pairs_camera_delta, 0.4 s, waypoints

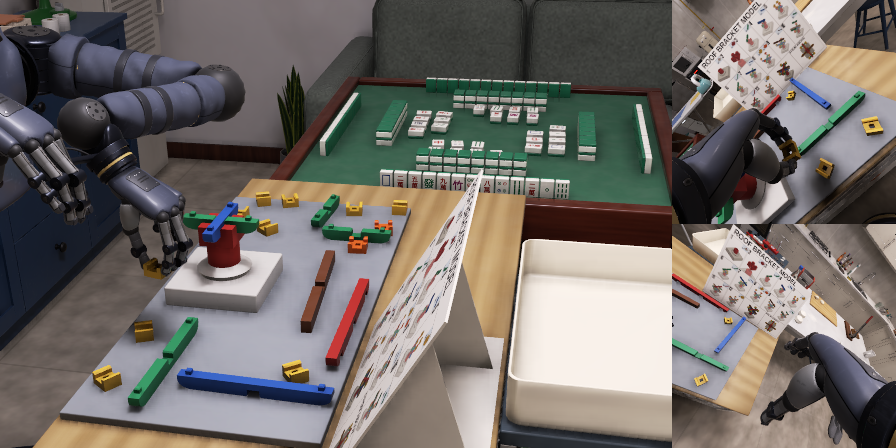R -336 -24 1085, 2 91 41, 96 9 -26, 96, tips 15 -12 123, 21 106 124, 4 106 125, -13 107 122, -28 104 102. L -256 55 1390, 6 92 39, -90 -11 42, 25, tips 15 -26 124, 24 -66 126, 6 -67 125, -10 -41 57, -22 -41 52. Camera 743, -2 -91 -41

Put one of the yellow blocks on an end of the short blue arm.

R: position x=+0 y=+0 z=+0 rotation rx=+0.0 ry=+0.0 rz=+0.0 | L: position x=+35 y=-70 z=+55 rotation rx=+0.3 ry=-4.8 rz=-2.1 grip=-15 thumb thumb_x=+2 thumb_y=-12 thumb_z=-3 index index_x=-1 index_y=+7 index_z=-2 middle middle_x=+0 middle_y=+5 middle_z=-1 ring ring_x=-1 ring_y=-2 ring_z=-2 little little_x=+0 little_y=-1 little_z=-1
